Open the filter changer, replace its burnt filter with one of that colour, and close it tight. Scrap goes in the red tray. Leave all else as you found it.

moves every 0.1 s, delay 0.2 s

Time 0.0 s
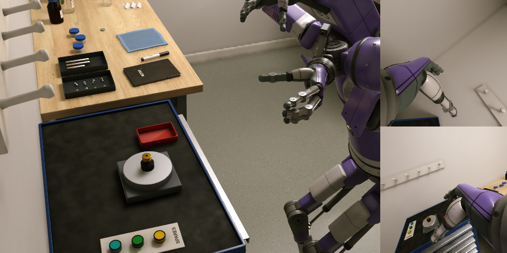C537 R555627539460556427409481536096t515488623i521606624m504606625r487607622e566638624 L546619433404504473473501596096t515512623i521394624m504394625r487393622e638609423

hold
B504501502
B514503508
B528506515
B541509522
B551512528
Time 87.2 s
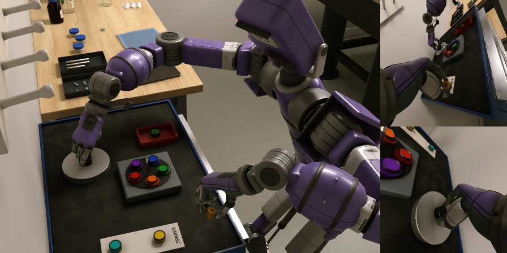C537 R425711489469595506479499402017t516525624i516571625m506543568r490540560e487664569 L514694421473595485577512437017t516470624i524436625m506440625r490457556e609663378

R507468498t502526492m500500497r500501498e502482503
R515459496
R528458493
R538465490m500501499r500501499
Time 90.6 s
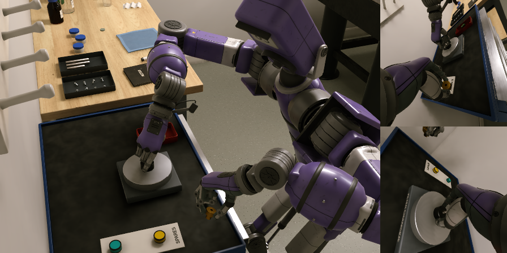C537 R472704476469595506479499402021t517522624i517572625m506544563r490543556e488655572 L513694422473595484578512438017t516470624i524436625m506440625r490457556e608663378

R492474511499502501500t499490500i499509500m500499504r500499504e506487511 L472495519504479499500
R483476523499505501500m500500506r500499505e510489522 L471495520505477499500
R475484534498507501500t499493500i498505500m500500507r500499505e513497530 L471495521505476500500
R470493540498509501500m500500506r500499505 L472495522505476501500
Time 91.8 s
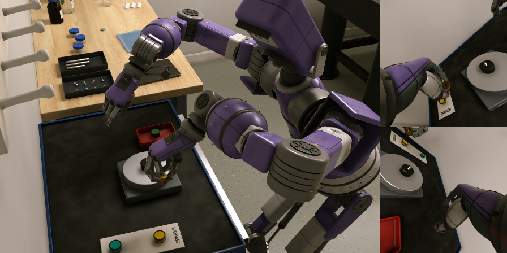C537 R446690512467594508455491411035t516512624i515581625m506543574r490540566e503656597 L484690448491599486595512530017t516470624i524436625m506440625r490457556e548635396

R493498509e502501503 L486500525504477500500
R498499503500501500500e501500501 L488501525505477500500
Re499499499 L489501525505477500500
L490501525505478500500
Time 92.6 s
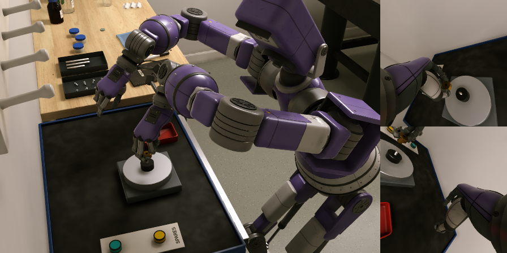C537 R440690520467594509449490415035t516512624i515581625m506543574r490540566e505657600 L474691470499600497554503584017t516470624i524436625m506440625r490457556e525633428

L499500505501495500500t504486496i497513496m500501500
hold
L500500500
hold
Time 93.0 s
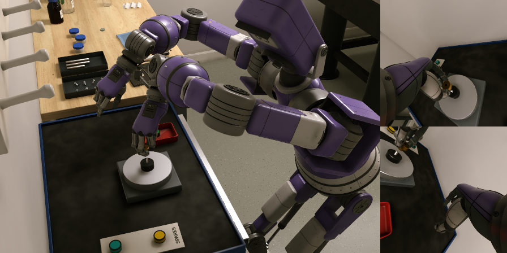C537 R440690520467594509449490415035t516512624i515581625m506543574r490540566e505657600 L472691476500600500539500592018t516470624i524436625m506440625r490457556e523632437

hold
L501504499t501486496
L502508498
L502510498
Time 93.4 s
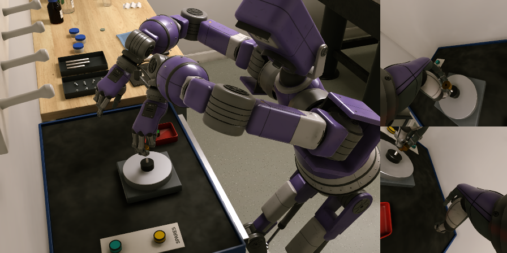C537 R440690520467594509449490415035t516512624i515581625m506543574r490540566e505657600 L472691476500600500539500592018t518471624i523436625m506441625r490457556e523632437

L501509499
L500508500
L500507500
L500506500t500486496i499513496
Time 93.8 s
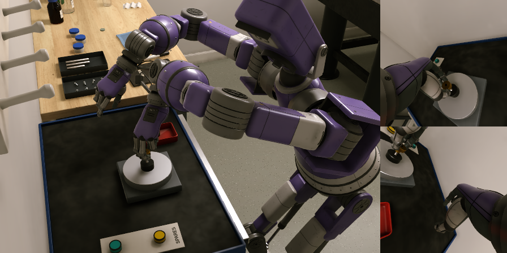C537 R440690520467594509449490415035t516512624i515581625m506543574r490540566e505657600 L473695475500600500539500592018t517471624i523436625m506441625r490457556e522634436

L500505500
L500504500
hold
hold
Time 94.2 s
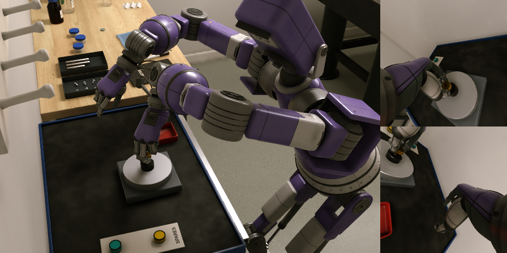C537 R440690520467594509449490415035t516512624i515581625m506543574r490540566e505657600 L473697475500600500539500592018t515471624i524436625m506440625r490457556e522635436

L499502500500510500500
L499502499500523500500e507496484
L498502498500538500500t504486496i498512496m500501499
L498502498500550500500e518499460
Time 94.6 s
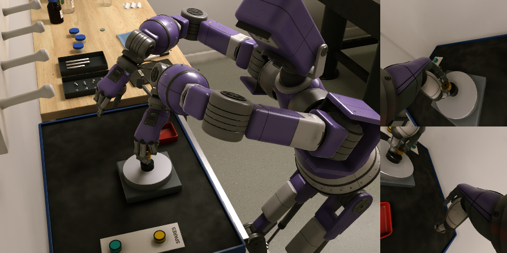C537 R440690520467594509449490415035t516512624i515581625m506543574r490540566e505657600 L473697475500600500548500588017t514471624i524437625m506440625r490457556e523634432

L498502499500557500500
L497502499500557499500e523511453
L497502500500556499500
L498502500500557500500e521519463
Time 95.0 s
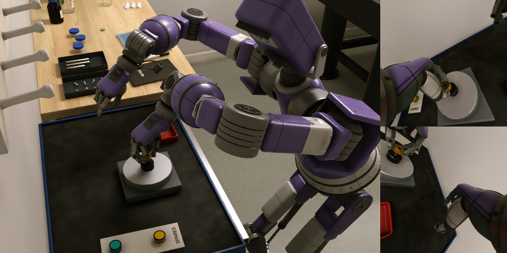C537 R440690520467594508449490415035t516512624i515581625m506543574r490540566e505657600 L472697475500600500590500543018t515471624i524437625m506440625r490457556e529635419

L498502500501553501500
L498502500501550500500
L498502501500546500500
L497502501500546500500e493533497
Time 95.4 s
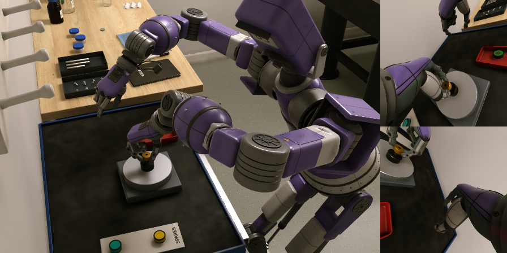C537 R440690520467594509449490415035t516512624i515581625m506543574r490540566e505657600 L471697475500600500594500465018t516471624i524437625m506440625r490457556e536642404

L498502501501546500500e485544505
L498502501501550500500
L499502501500552500500t501488497i498509497m500504498
L499502502500544500500t500496499i499504499m500501499
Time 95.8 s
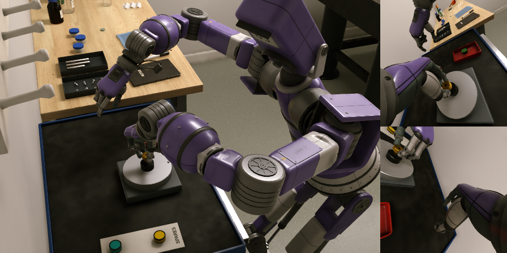C537 R440690520467594509449490415035t516512624i515581625m506543574r490540566e505657600 L471697475500600499552500414018t517471624i524437625m506440625r490457556e534655402

L499502502501532500500t500501500i500501500m500499500
L500502501500518500500t499502500i500499500m500497501
L500501500t499502500i500499500m500496501
Lt500502500i500498500m500496501
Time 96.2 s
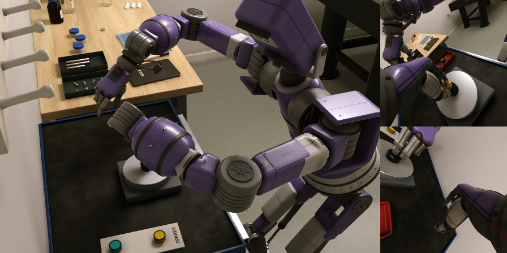C537 R440690520467594509449490415035t516512624i515581625m506543574r490540566e505657600 L470697476500600500492500400019t517472624i524436625m506441624r490457556e525663413

Lt500503500i500498500m500497500
L500500500500499500500t500501500i500498500
L500500500500491500500m500497500r500501502
L500500500500480500500t499500500m500496500r500501505
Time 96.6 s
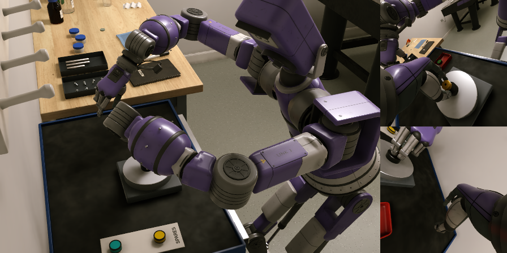C537 R440690520467594509449490415035t516512624i515581625m506543574r490540566e505657600 L470698476500600500486500401026t517475624i524433625m506436625r490457556e524663414

L501500499500465500500r500501505e518492475
L501500499500453500500m500498500r500501506
L502500500501450500500t499500500r500501505
L502499501501451501500r500501504e517474486
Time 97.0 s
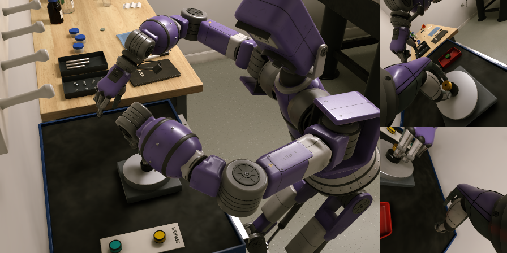C537 R439690520467594509449490415035t516512624i515581625m506543574r490540566e505657600 L470698476500600499524499403028t516475624i524432626m506432625r490458561e528662408

L501499500501452500500
L501499500501452500500r500500501e502484502
L501501501501452500500
L500499501500448500500
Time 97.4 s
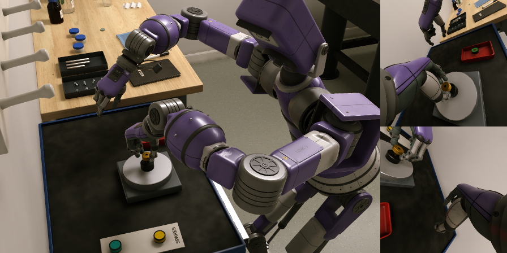C537 R440690520467594508449490415035t516512624i515581625m506543574r490540566e505656600 L471697476500600500582500442029t515476624i524432626m506432625r490460565e536652401

L500499500500445500500
L500500500500443500500
L500500500499443500500t500498500i500503500m500502500r500500501e475484546
L500500500499442500500t500496500i500506500m500504500e477485549
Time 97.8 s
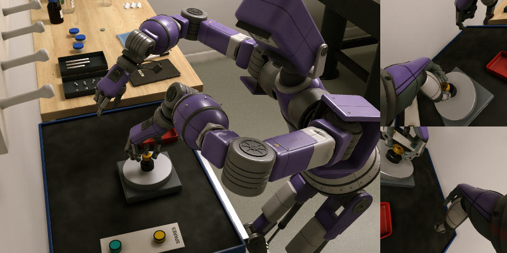C537 R440690520467594509449490415035t516512624i515581625m506543574r490540566e505657600 L472698476500600501599500515029t515475624i524432626m506432625r490460565e531647409

L501499500499445500500t500496500e482483550
L501499501500456499500t500501500i500505500m500504500e489485540
L501499500500470499500t500499500i500501500m500499500e495485530
L501500500500494500500t501493498i499503499m500502499r500500499
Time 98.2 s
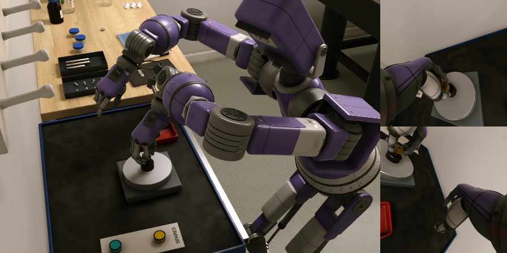C537 R440690520467594509449490415035t516512624i515581625m506543574r490540566e505657600 L472697476499600500558500582022t515473624i524437626m506436625r490460566e522641428

L501500500499516500500t501486497i499506498m500505498r500500497
L500500500500536500500t501489497
L500500500500550500500t500489498i499507498r500500497
L500500499500556500500t500488497i499507498m500505498r500500497
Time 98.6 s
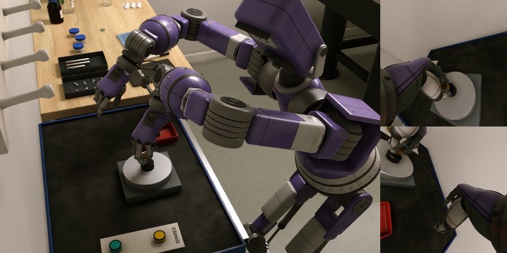C537 R440690520467594509449490415035t516512624i515581625m506543574r490540566e505657600 L472697476500600500559500581019t516471624i524438626m506436625r490459564e522637432

L500500499500556500500t500486496i499508497m500506498
L500500499500556500500t499484495m500507497r500500497e524515457
L500500499500556500500i498508497
L500500499501552500500r500499497
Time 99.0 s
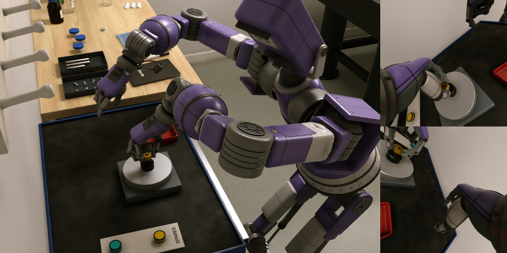C537 R440690520467594508449490415035t516512624i515581625m506543574r490540566e505657600 L472698476500600500599500513018t517471624i524439625m506437624r490459561e529640414

Re499500500 L499500499501547500500m500507498r500499497e510518482
L499500499501546500500
L498500499500546500500
L498500499500545500500r500499499e488536505
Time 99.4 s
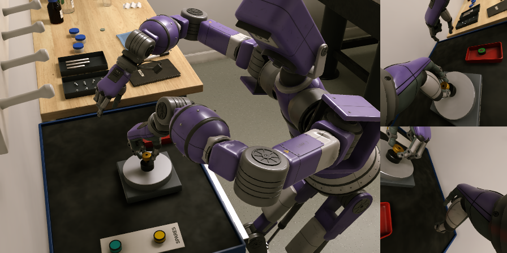C537 R440690520467594508449490415035t516512624i515581625m506543574r490540566e505657600 L472697476500600499581500442018t516471624i524438625m506437625r490458557e536647402

L498500499501548500500
L498500499501551499500t498488497i499507498m500505498
L498500500501544499500t499495499i500503499m500502499
L499500500501532500500t500501500i499500500m500499500r500501501
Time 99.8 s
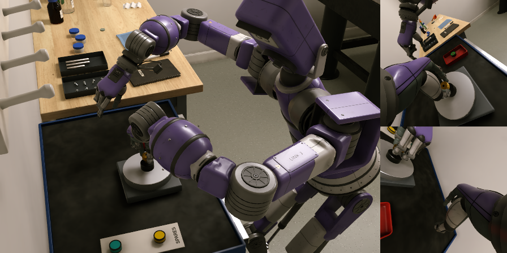C537 R440690520467594509449490415035t516512624i515581625m506543574r490540566e505657600 L472698476500600500526500403018t517470624i524438625m506437625r490458556e532660404

L499500500500517500500t500501500i499499500
L499500500500507500500t499502500i499498500m500498500
Lt499502500i500498500m500497500
Lt499502500i500498500m500497500
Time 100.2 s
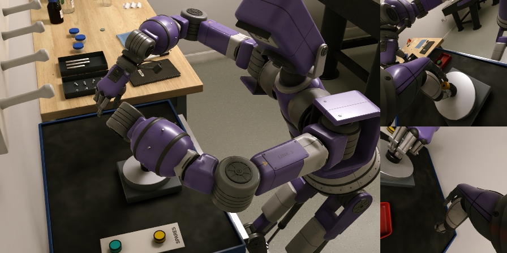C537 R440690520467594509449490415035t516512624i515581625m506543574r490540566e505657600 L472697476499600500486500401023t518473624i524436625m506436625r490458557e525664413

L500500500500499499500
L500500500500491499500t500500499
L500500500500480500500t499500500i500498500m500499500r500501504
L501500499499465500500m500499500r500501506e519492475
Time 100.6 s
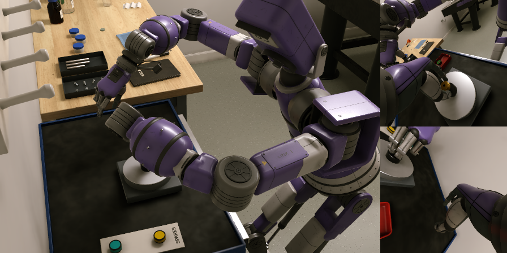C537 R440690520467594509449490415035t516512624i515581625m506543574r490540566e505657600 L472698476500600500488500401026t517475624i524434625m506433625r490458557e525664413

L501500499500453500500i500498500
L501500500501450501500t499500500r500500505
L500500501501452500500e515477487
Re499498500 L500499501501452500500
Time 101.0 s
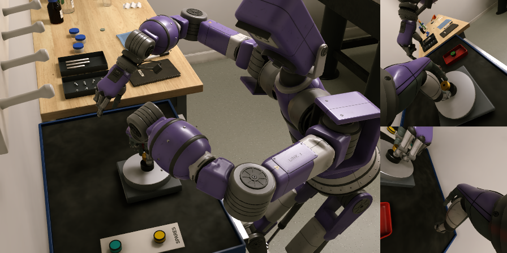C537 R440690520467594509449490415035t516512624i515581625m506543574r490540566e505657600 L472698475500600499542499409028t516475624i524432625m506432625r490460563e532661404

R500500500 L500500501500453500500e500488503
L500499501500452500500
L499500500501449500500
L499500500500445500500
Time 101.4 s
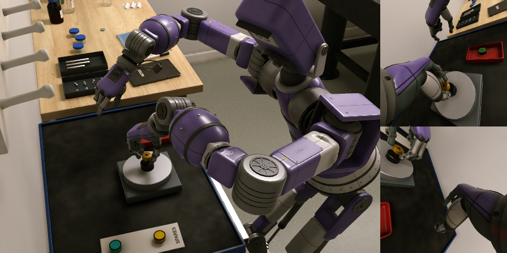C537 R440690520467594509449490415035t516512624i515581625m506543574r490540566e505656600 L472698476500600499591500458028t515475624i524432625m506432625r490459566e535652401

Re499500500 L499500501500444500500e476483538
L500500501500442500500t500498500i500503500m500502500e476480545
L500500500499442500500t500496500i500505500m500504500
L500500500499445499500t500496500i500505500m500504500e481486549
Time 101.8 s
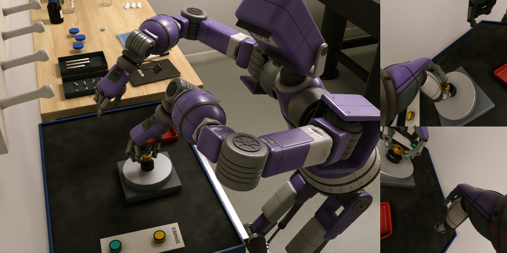C537 R440690520467594509449490415035t516512624i515581625m506543574r490540566e505656600 L472698476500600501594500535028t515475624i524432625m506432625r490459566e528647413

L500499500499457499500t500501500i500505500m500504500e489484540
L500499500499470500500t500498500i500501500m500501500
L501500500500493500500t501491498i499503499m500503499r500500499
L501500500500516500500t501484496i499506498m500506498r500500497e506494488
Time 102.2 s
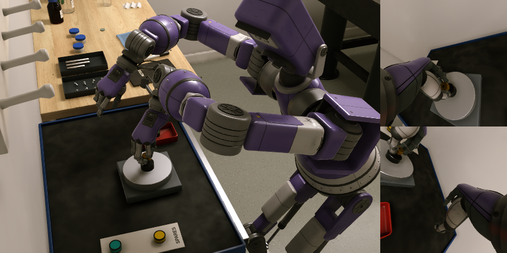C537 R440690520467594509449490415035t516512624i515581625m506543574r490540566e505657600 L472697476500600500548500588022t515474624i524437626m506436625r490459566e521641431

L500500500500537500500t501484495i499508497m500508497
L500500499500550500500t500484495i499509497m500509496r500500497
L500500499500556499500t500484495r500500497e522504454
L500500499500558499500m499508497
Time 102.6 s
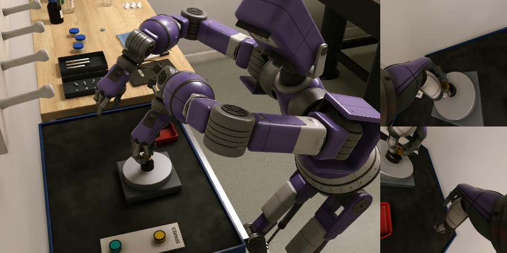C537 R440690520467594508449490415035t516512624i515581625m506543574r490540566e505656600 L472698476500600500572500569018t516471624i524439625m506436625r490459563e522639428

L500500499500558500500r500500497e526514455
L500500499501558501500
L500500499501554500500t499483495r500499497
L499500499501549500500
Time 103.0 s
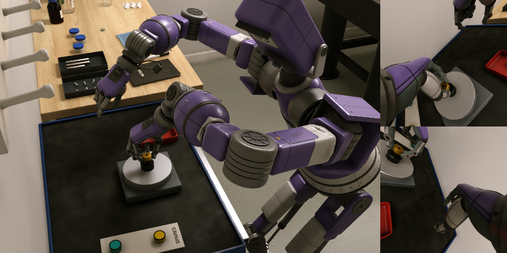C537 R440690520467594508449490415035t516512624i515581625m506543574r490540566e505657600 L472698476501600499600499493018t516471624i524439625m506437625r490459559e531643410

L499500499501548500500e505519489
L499500499501547501500r500499499e497525497
L498500499500546501500e488536506
L498500499500550500500
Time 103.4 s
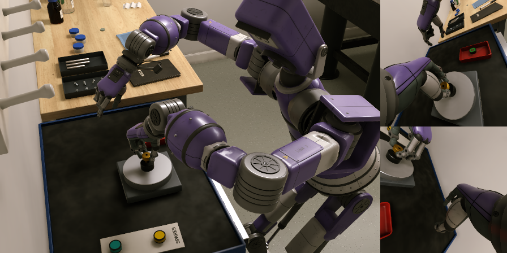C537 R440690520467594509449490415035t516512624i515581625m506543574r490540566e505657600 L472698476501600500570499429018t516471624i524439625m506437625r490458557e536651401

L498500499501551500500t499488497i499505499m500506498r500499499
L498500499501543500500t499496499i500502499m500502499r499500500
L498500500501531500500t500501500i500500499m500499500r500501500
L499500500500516500500t499501500i500499500m500498500r500501501
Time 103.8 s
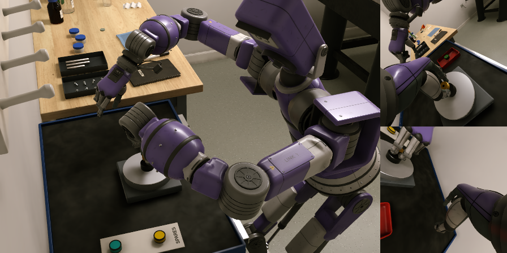C537 R440690520467594509449490415035t516512624i515581625m506543574r490540566e505657600 L472698476500600500501500400019t517471624i524438625m506437625r490457556e527664410

L499500500500506500500t499502500i499499500m500498500
Lt499502500i499498500m500497500
Lt500503500i500498500
L500500500500499500500t500502500i500498500m500498500
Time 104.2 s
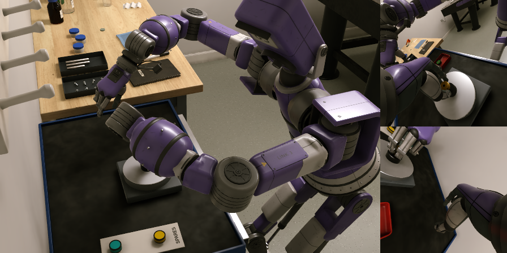C537 R440690520467594509449490415035t516512624i515581625m506543574r490540566e505657600 L472698476500600500486500401023t517473624i524436625m506435625r490458557e525664413

L500500500500490500500t500501500
L500500500500478500500t499500500i500498500m500499500r500501504e512496483
L500500499500463500500i500498500r500501505
L500500499500453500500r500502506
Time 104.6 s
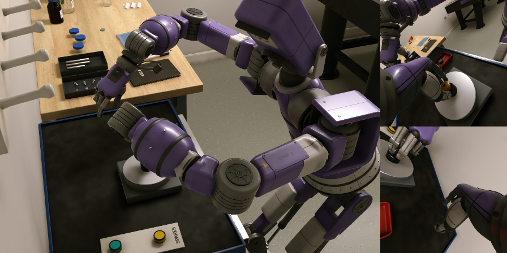C537 R439690520467594509449490415035t516512624i515581625m506543574r490540566e505657600 L472698476500600500497500400027t516475624i524434625m506433625r490458557e526664412

L501500500500450500500m501499500r500501505e521481478
L501499501501451500500r500500504
L500500501501453500500
L500501501501453500500e499489503
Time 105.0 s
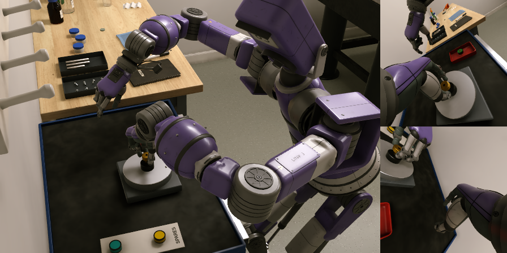C537 R440690520467594508449490415035t516512624i515581625m506543574r490540566e505656600 L472698476500600499566499425029t516475624i524432625m506431625r490460565e535656401

L500500501500452500500
L499499500500449500500
L499499500500445501500
L499500500500442501500e474486539
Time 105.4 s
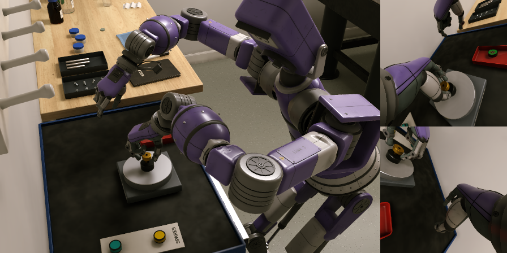C537 R440690520467594509449490415035t516512624i515581625m506543574r490540566e505657600 L472698476501600500597499476029t516475624i524432625m507431625r490460566e534653403

Re500500500 L499500500500442500500t499497500i500503500m500503500e475484545
L500500500500443499500t499495500i500504500m500504500e477483550
L501500501499445499500i500504500m500504500e483479550
L500499501499457499500t501500500i500504500m500505500e491475543
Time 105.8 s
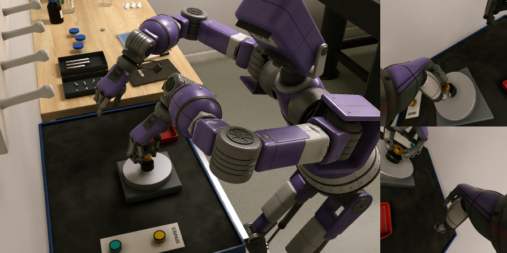C537 R440690520467594509449490415035t516512624i515581625m506543574r490540566e505657600 L472698476500600501577499564025t515474624i524434625m507434625r490460566e523645423

L500499500499472500500t501499500i500499500m499500500e497479530
L500499499500496500500t501492498i499502499m499503499r500500499
L501500500500518500500t501486496i499504498m499505497r500500497
L500500500500538500500t501485496i499506499m500507498
